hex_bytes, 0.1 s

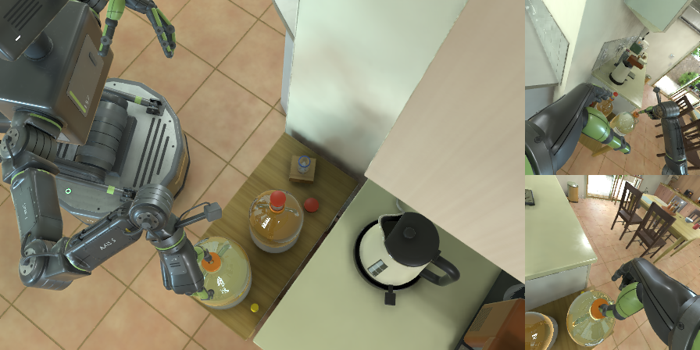R -108 1063 131, 29 96 5, 10 2 -99, 35, tips 15 12 125, 15 81 125, 6 44 74, -10 40 66, -21 39 60. L -233 856 516, 1 43 -90, -99 -10 -5, 96, tips 15 12 123, 21 -106 124, 4 -106 125, -13 -107 122, -28 -104 102. Base. Camera 1399, 0 95 31, 100 0 0

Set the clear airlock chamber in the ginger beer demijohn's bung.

84C7668387FC8247E6CCB8028168008017F0800800800800800800800800800800800800800800800800000800800800800800800800800800800800800800800800800800800
